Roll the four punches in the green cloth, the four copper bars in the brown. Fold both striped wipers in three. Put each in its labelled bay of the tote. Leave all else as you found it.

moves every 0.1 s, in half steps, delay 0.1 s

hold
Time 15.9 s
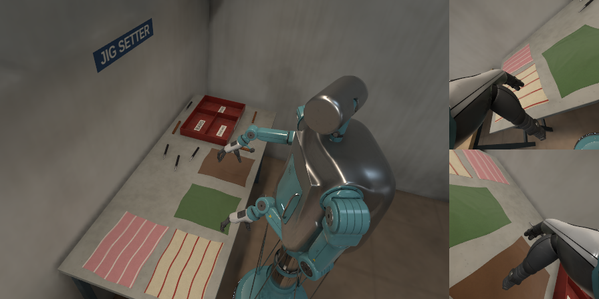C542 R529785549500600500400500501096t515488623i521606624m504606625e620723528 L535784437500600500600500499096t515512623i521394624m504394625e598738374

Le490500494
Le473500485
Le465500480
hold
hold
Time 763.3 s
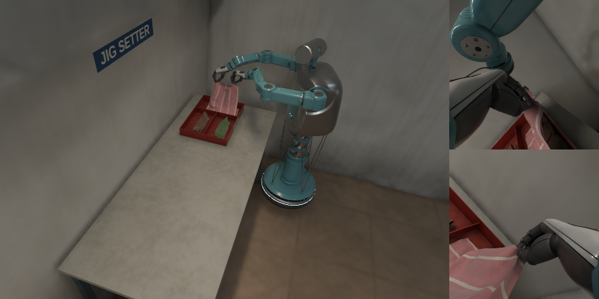C542 R508773754482598503403481514000t515546622i522557625m504556624e601734791 L540768745465591522578541452000t515457622i520444625m504447624e586731650

R493510475 L491514477497498497500
R493512478500502497500 L493514475497498497500
R493514478 L493514475498498496500
R493512478500502497500 L491516477498498496500
R493514475 L493516478498498496500
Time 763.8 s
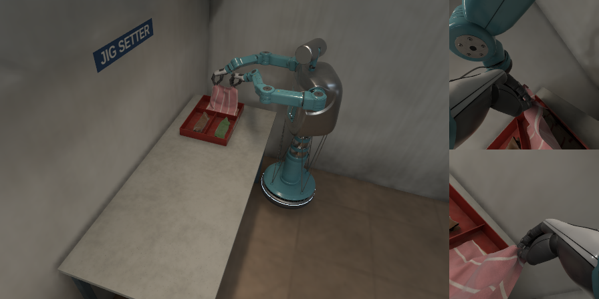C542 R506775748484599503403484515000t515546622i522557625m504556624e597735786 L538771739467592519579538453000t515457622i520444625m504447624e585733645

R493514478500502497500 L493518478497498497500
R494516479e486496483 L491518477497496497500
R494516479e488498484 L493520478
R493516478498502499500 L494520479498498496500
R493518481 L494520479
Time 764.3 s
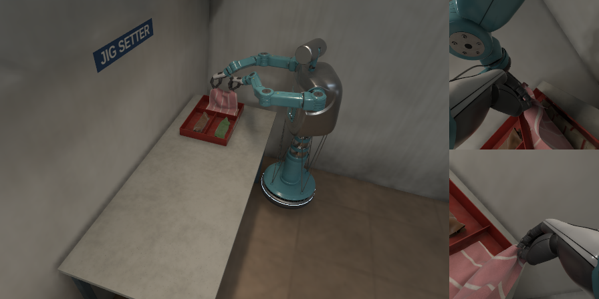C542 R504779742486599503402485516000t515546622i522557625m504556624e594736781 L536776733469593517581536454000t515457622i520444625m504447624e584735641

R493518481500502497500 L494520479500498497500e496502486
R494520482 L493520478497498497500
R494518479500502497500 L493520481497498497500
R494520482500504497500 L494522482498498496500e501522487
R493518481 L493522481e502532486
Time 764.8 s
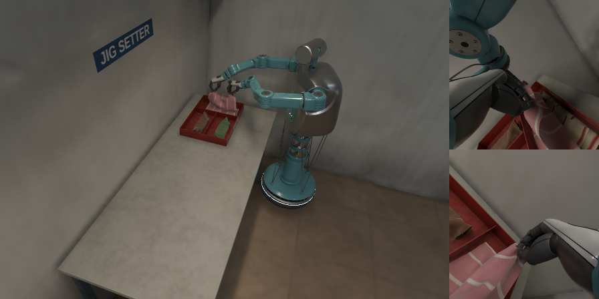C542 R503784737488599503402488518000t515546622i522557625m504556624e591738776 L535781727471595515583533455000t515457622i520444625m504447624e583736637

R493520481500502497500 L494522479500498497500e502526486
R494520482 L493520481498496499500
R494520482500502497500 L493522481497496497500
R494522482 L493524481
R494522482500502497500 L494524482500498497500
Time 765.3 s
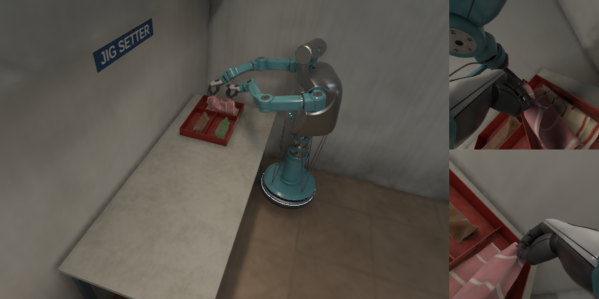C542 R501789732491600503403490520000t515546622i522558625m504556624e589740770 L533787722473595513585530457000t515457622i520444625m504447624e583742634

R496522483500502497500 L494522482500498497500
R495518485498502499500 L496520483
R496514489498502499500 L496516486498498499500
R497510492 L498512493
L498506496498500499500
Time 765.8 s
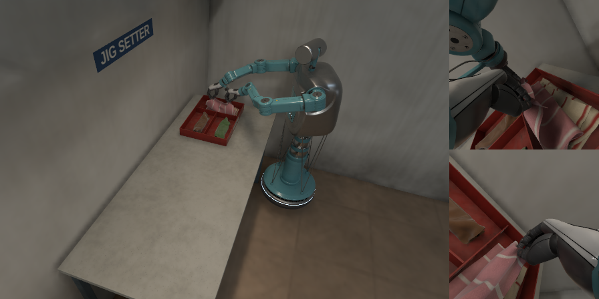C542 R500794728493600502403492522000t515546622i522558625m504556624e587742764 L532792718475596512586528458000t515457622i520444624m504447624e584745631

hold
hold
hold
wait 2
R502496501 L502496504
R502492504 L502492507
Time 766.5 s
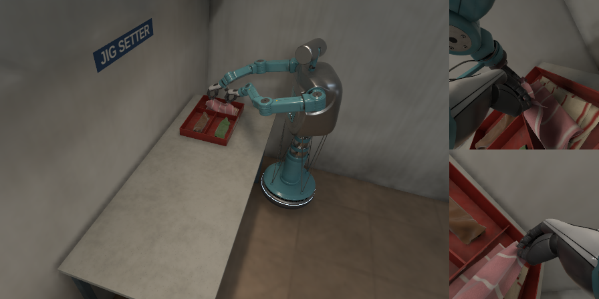C542 R500795727493600502403493522000t515546622i522558625m504556624e587742764 L532793717475596512586527458000t515457622i520444624m504447624e584745630

R504484511 L504484514502500501500
R505476515500498503500 L506480518
R507472517 L507478522502502501500
R506474518500496503500 L507478522502502501500
R506474518 L507478525502502501500
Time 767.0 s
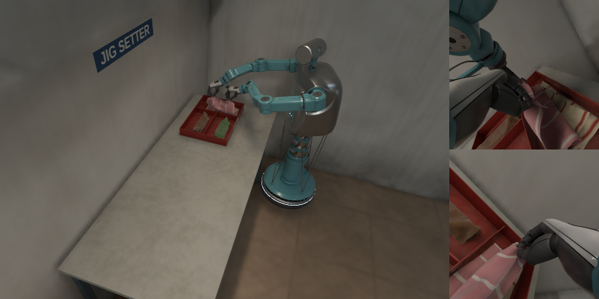C542 R501790731491600502403491521000t515546622i522558625m504556624e588741768 L533788722474596513586528457000t515457622i520444624m504447624e584743633

R506474518500498503500 L507478525502502501500
R507476519500498503500 L509478523500502503500
R507480522 L509480523502502504500
R507480522502498501500 L507480525e501486517
R507480522 L507482525502504501500e501484520
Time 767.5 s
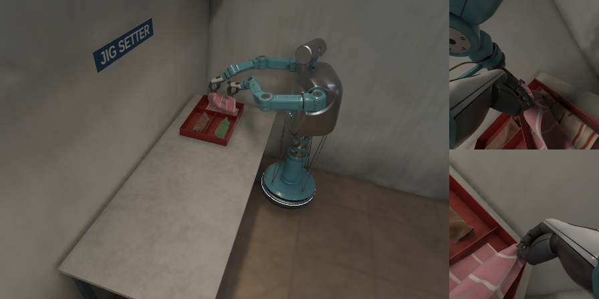C542 R503784736489599502402489519000t515546622i522558625m504556624e591739774 L535783728473595514584531456000t515457622i520444624m504447624e584741638

R507480522500498503500 L509482526502504501500
R507480522 L509482526502504504500
R507482525500500503500 L508484528502504504500
R507482525 L506484527503504503500
R507484525502500501500e512486523 L509484526502504501500
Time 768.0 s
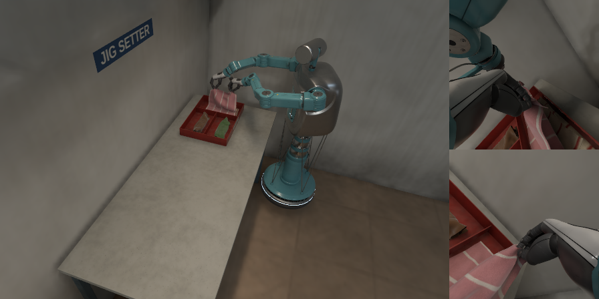C542 R504779742487599502403486518000t515546622i522558625m504556624e594737780 L537778735471594517582533454000t515457622i520444624m504447624e585739643

R509484523502498501500 L509484526500504503500
R507484525 L509486526502504504500
R506486521499500502500 L509486523503504503500
R500496503 L500498506500502500500
R494508482 L495510488498498499500
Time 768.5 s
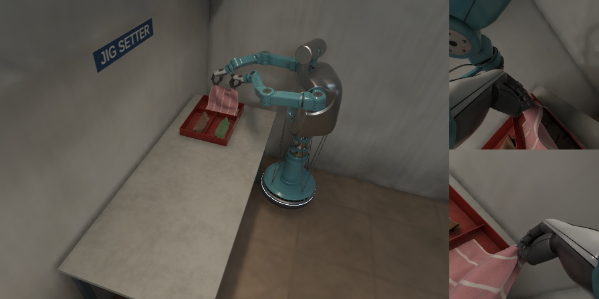C542 R506775748485599502403485517000t515546622i522557625m504556624e596734785 L539775741470593519580536451000t515457622i520444625m504447624e586737647

R491514471 L490518475500496497500
R490516472 L491520474500496497500e494502482
R491516477 L493520475497496497500
R494518476501500498500 L494520476497496497500
R494520476500500497500 L493522475
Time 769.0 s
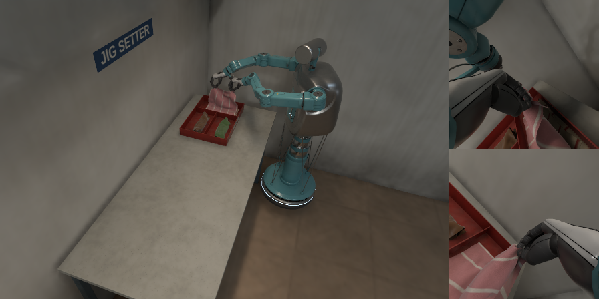C542 R504778741486599502403485517000t515546622i522557625m504556624e594736781 L537779735471594516582533453000t515457622i520444624m504447624e585738644

R493520475500502497500 L491522474500496497500
R493520478500502497500 L494520476500496497500
R494520479500502497500 L493522478497496497500
R493520481500502497500 L493524478
R493520481500502497500 L493524478500498497500
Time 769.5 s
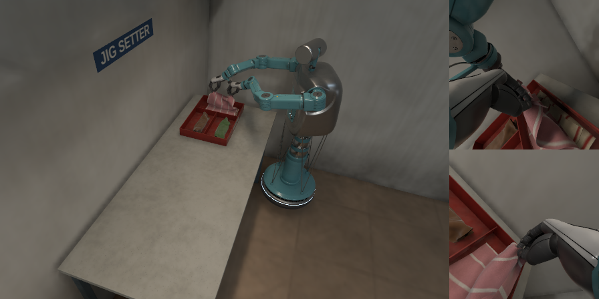C542 R502784735488599503402488519000t515546622i522558625m504556624e591738775 L535785729473595514584531456000t515457622i520444624m504447624e585741640

R493520478500502497500 L493522478500496497500
R494522479500502497500 L494522479498496496500
R494522479498502496500 L496524480
R493522481 L494526479497498497500
R493522481498502499500 L493526481497498497500
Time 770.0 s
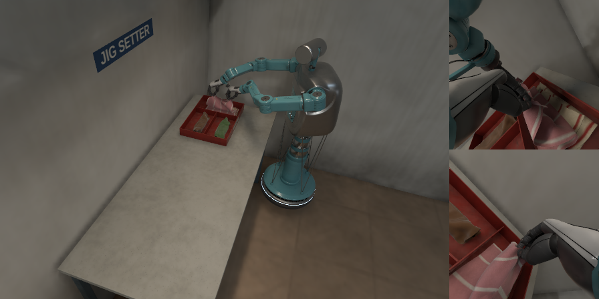C542 R501789730492600502403492521000t515546622i522558625m504556624e588740768 L534791723475596513586528458000t515457622i520444624m504447624e584744636

R494522482500502497500 L494524482498498496500
R496518486500502497500 L496520486
R498512490 L498512490
L498506496
hold
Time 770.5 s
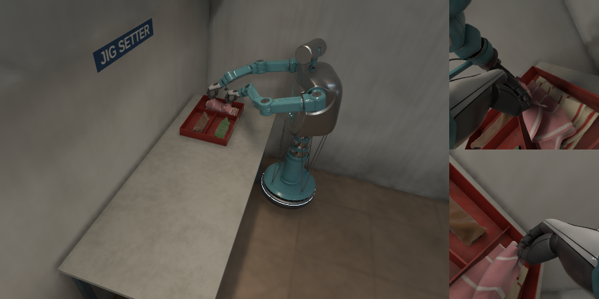C542 R500794726494600502403493522000t515546622i522558625m504556624e587742763 L533796720477597512587526458000t515457622i520444624m504447624e585747633

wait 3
R498502499 L498500499
R498504496 L498502496498500499500
R498508490498502499500 L496506489e497494495
R496512489 L495510485500498497500
R495514488 L496512483500498497500
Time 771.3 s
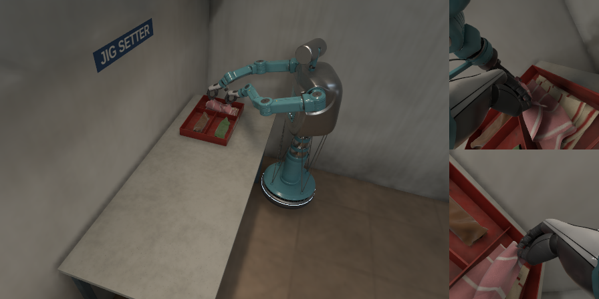C542 R499795726494600501403494522000t515546622i522558625m504556624e587742762 L532797719477597511587525458000t515457622i520444624m504447624e584747633

R495516488501502498500 L498514485498498496500
R496518489 L496514486
R498520493498502499500 L496516489497500497500
R500520494498502499500 L498518490
R500520497 L499518492500500497500
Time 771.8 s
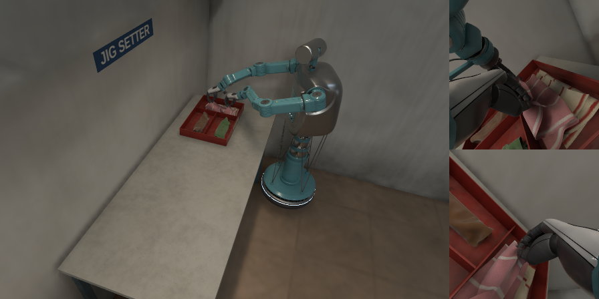C542 R499799723495600501403495524000t515546622i522558625m504556624e586744757 L531800715479597509588523459000t515457622i520444624m504447624e584748631

R500520497500502497500 L498516493
R500520497 L498516496
R501514498 L500512497498500499500
R500510500 L501508498
hold
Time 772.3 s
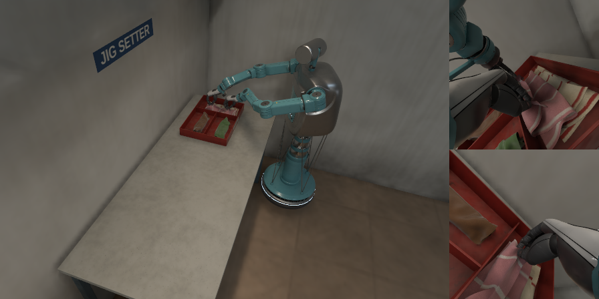C542 R499804722497600501403497525000t515546622i522558625m504556624e586746754 L531804713481598509589521459000t515457622i520444624m504447624e585750630

R500502500
hold
hold
R502502501 L500502503
R502504504498502499500 L502504504500498500500
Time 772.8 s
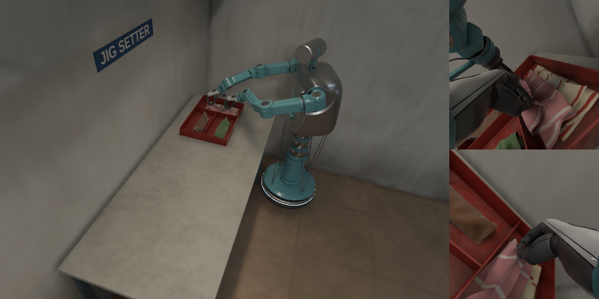C542 R499805722497600501403496525000t515546622i522558625m504556624e586747754 L531805713481598509589521459000t515457622i520444624m504447624e585750630

R502508510 L503508508498498499500
R504512514500502497500 L502510513498498496500
R505514515e501498508 L502512515e509514521
R505514515500502497500 L504512514500498497500e510520519
R505512515500502500500 L505512515500498497500
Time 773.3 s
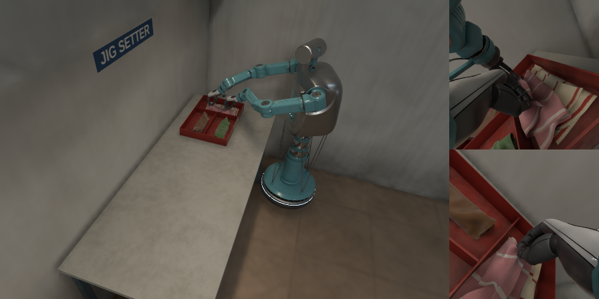C542 R500807725498600501404498527000t515546622i522558625m504556624e586747755 L532807716483598508590518460000t515457622i520444624m504447624e586751634

R505512515500502500500 L505512515498498499500
R505512515500502500500 L506512518498498499500
R504512517500504500500 L505512515498498499500
R504512517 L504510517500498497500
R504510517500502500500 L504510517
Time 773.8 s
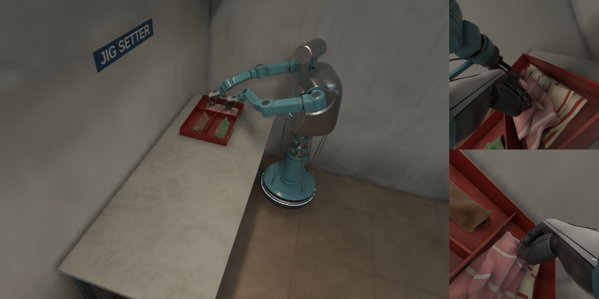C542 R501810729498600501404498529000t515546622i522558625m504556624e587748758 L533810720485599506591516461000t515457622i520444624m504447624e588754639

R507510517500502500500 L506510518500500497500m501505498
R507510517 L505510515497500497500
R505508512500502500500 L505506512
R502504507 L503504508
hold
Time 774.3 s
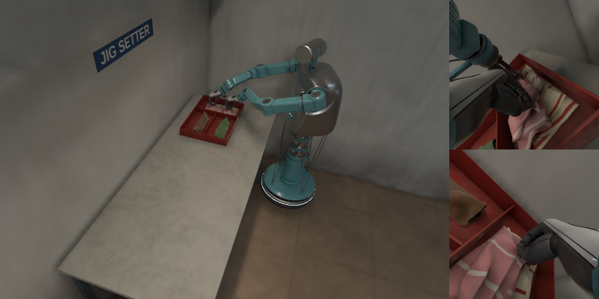C542 R502813733498600500405498531000t515546622i522558625m504556624e589750761 L534812724487599505591514462000t515457622i520444624m504447624e590754645

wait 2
R500500503 L499500502
L500502503501498498500
R500502503 L502502507
R500502503500498500500 L503502508498496499500
R502502504 L502502510
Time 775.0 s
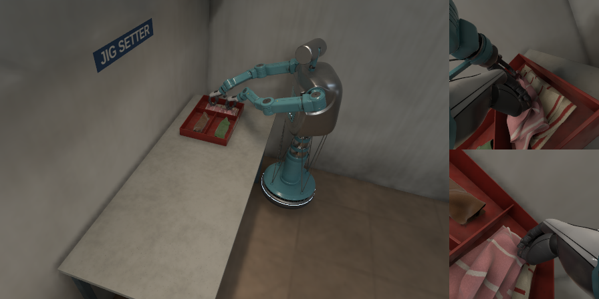C542 R502813733498600500405498531000t515546622i522558625m504556624e589750762 L535813725488599506592514462000t515457622i520444624m504447624e591754646

R502502504500498500500 L504502511500496500500
R500502503500498500500 L503502508
R500502503 L503502508501498498500
R502502504500498500500 L502502510500496497500
L502502510
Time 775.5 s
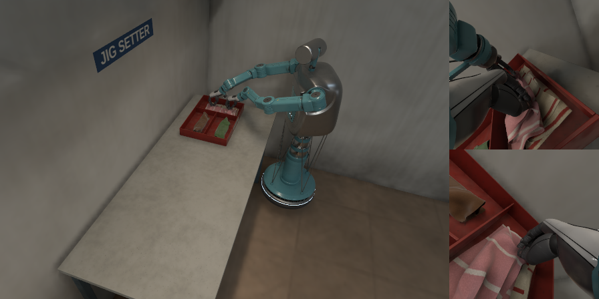C542 R503813734498600501404498529000t515546622i522558625m504556624e589750763 L535813727488599505593513465000t515457622i520445624m504447624e593754650

R500500503500498500500 L503502508
hold
hold
L500500500500498500500
hold
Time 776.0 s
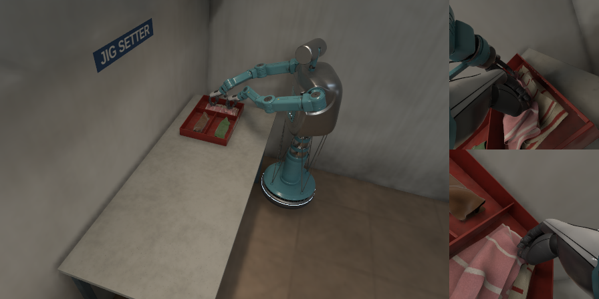C542 R503814735498600501404498528000t515546622i522558625m504556624e590750764 L536814729489599504593512466000t515457622i520445624m504447624e594754652

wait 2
R500502500
R501504498 L500502497498502499500
R501504498500502500500 L500504497
R500504497 L498504496
R500504497 L500504494
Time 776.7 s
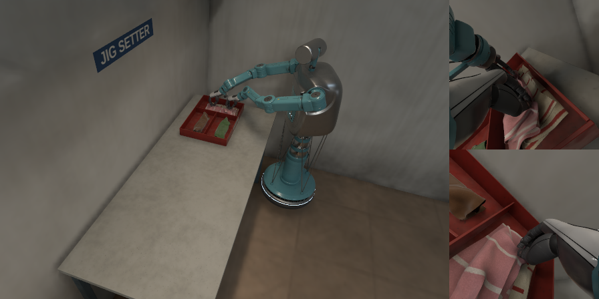C542 R503814735498600501404498528000t515546622i522558625m504556624e590750763 L536814728489599504593511466000t515457622i520445624m504447624e594754652

R501504496 L500504494498500499500
R501504496 L501504496
R500504497 L500504497
R500504497 L498504496
R500504497 L498504496500500497500
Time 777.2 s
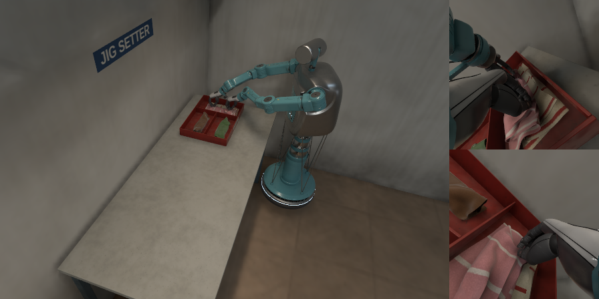C542 R503815734498600501404498529000t515546622i522558625m504556624e590751762 L536815727490599503593511466000t515457622i520445624m504447624e594754652

R501506498 L501504496
L501504498
R500506500 L500506500
R500506500 L500506500498500499500
hold
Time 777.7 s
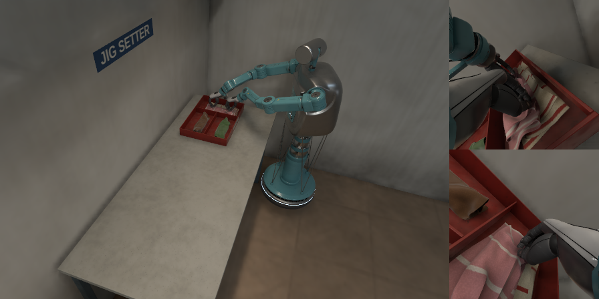C542 R503816734498600501404498529000t515546622i522558625m504557624e590751762 L536816727491600503594509466000t515457622i520445624m504447624e594755651

R500500500 L500500500500500500500
R499500502
hold
hold
hold
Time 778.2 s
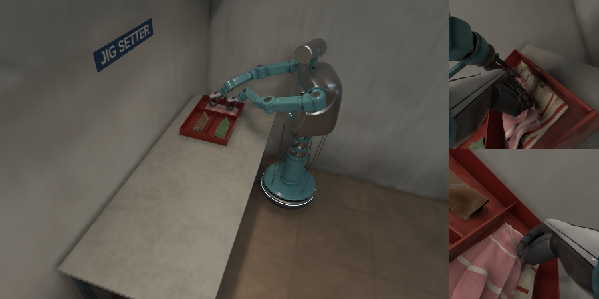C542 R503816733498600501404498529000t515546622i522558625m504557624e590751762 L536816726491600503594509466000t515457622i520445624m504447624e594755652

hold
L501500498i500513495
R500504500 L503500497500500497500t502489496i500509497m500502499
L503500497t501502500i500500499m500495501
L504500498500500497500t500507502i500497501m500495501
L506500500t500514502i500490501m500489501
L505500497t500511502i500495501m500495501
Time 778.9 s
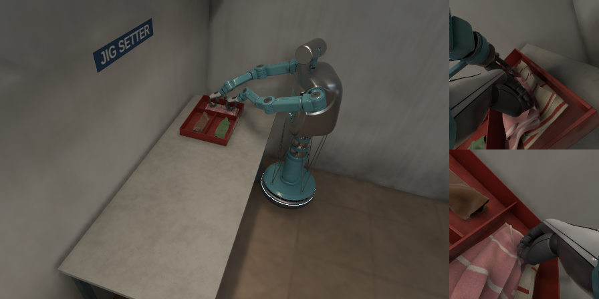C542 R503816733498600501404498529000t515546622i522558625m504557624e590751762 L537816726493600503594508466000t515458623i521444624m504444625e593755651

L504500495498500499500t499514501i500493500m500493500
L503500497t499508500i500499500m500499500
L504500498500500497500t499512500i500494500m500494500
L506500500500500497500t500507500i500498500m500498500
L504500498t500510499i500493500m500494500
